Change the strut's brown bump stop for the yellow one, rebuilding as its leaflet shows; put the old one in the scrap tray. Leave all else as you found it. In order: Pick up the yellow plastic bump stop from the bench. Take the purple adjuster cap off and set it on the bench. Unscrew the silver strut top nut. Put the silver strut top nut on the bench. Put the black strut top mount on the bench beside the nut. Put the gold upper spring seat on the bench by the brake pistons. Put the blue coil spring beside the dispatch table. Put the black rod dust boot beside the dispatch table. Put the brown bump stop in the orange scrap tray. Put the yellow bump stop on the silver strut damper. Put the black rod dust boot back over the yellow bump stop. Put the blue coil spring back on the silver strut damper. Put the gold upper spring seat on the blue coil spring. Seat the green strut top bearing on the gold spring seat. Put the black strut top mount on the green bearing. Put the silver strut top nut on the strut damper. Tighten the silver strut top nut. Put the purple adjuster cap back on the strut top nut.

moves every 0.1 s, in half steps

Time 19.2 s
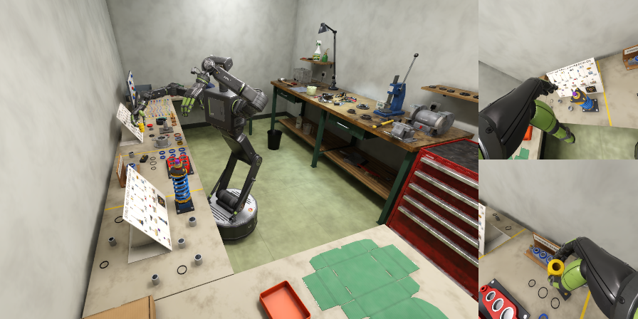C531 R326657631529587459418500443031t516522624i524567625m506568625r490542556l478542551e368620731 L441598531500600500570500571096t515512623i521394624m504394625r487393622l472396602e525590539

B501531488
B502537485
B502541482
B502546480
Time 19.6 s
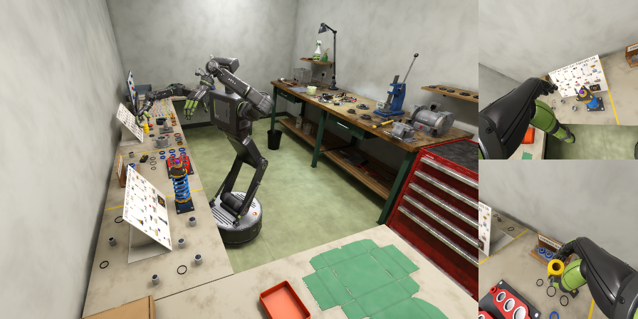C531 R336656625527587458415500447031t516522624i524567625m506568625r490542556l478542551e382620725 L447598521500600501573500568096t515512623i521394624m504394625r487393622l472396602e530590525

B503551479
B503555477
B503558476
B503562474
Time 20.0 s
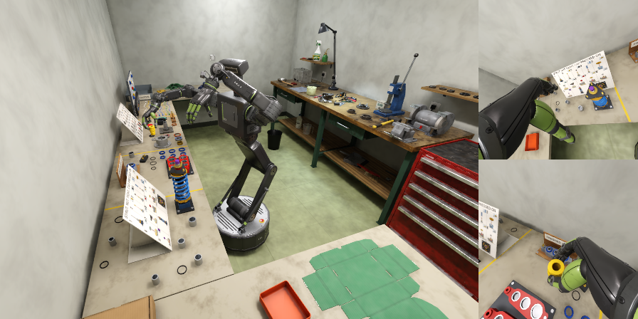C531 R351657618524587456412500453031t516522624i524567625m506568625r490542556l478542551e403620714 L454598505500600501578500563096t515512623i521394624m504394625r487393622l472396602e537590504

B504564473
B504565473
B504566473
B504567472
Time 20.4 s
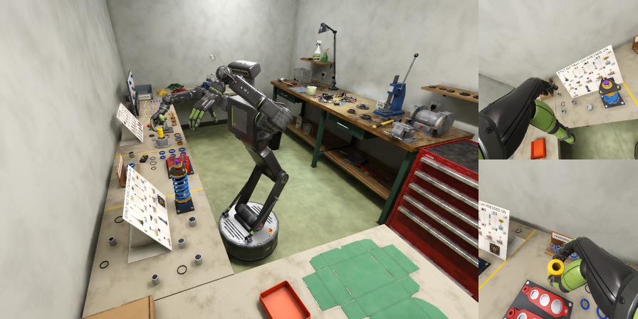C531 R367656607520587454408500460031t516522624i524567625m506568625r490542556l478542551e428620698 L461598486500600501583500556096t515512623i521394624m504394625r487393622l472396602e543589478

Rt500520495r500501499 B504567472
B504566472
B504565473
B503563473
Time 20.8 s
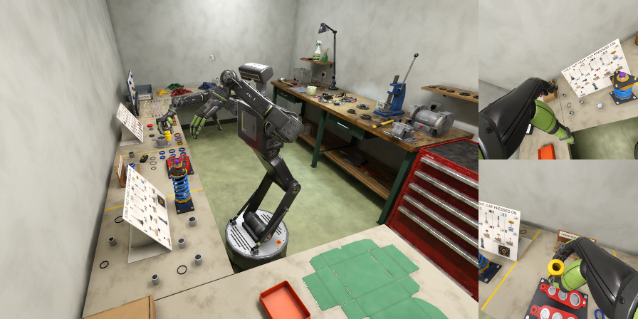C531 R383656594516587453405500468031t515522624i524567625m506569625r490543556l478542551e451621680 L466598466500600501587500549096t515512623i521394624m504394625r487393622l472396602e547589451

B503561474
B503559475
B503555477
B503551479
